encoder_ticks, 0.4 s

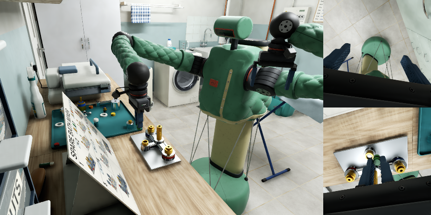R joints 111 23 -105 93 -72 82 -96, 788 29 983, 0 0 -100, -29 -96 0, 14. L joints 131 78 -90 136 -54 110 -85, 416 362 1157, -1 0 -100, 50 -86 0, 110. Torso joints 528. Base. Camera 1226 623 1384, -63 -66 -41, -73 68 2
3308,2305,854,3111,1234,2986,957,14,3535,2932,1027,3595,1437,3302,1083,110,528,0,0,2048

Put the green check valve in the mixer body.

3282,2277,845,3113,1213,2955,985,0,3535,2931,1027,3596,1437,3302,1084,110,528,0,0,2048
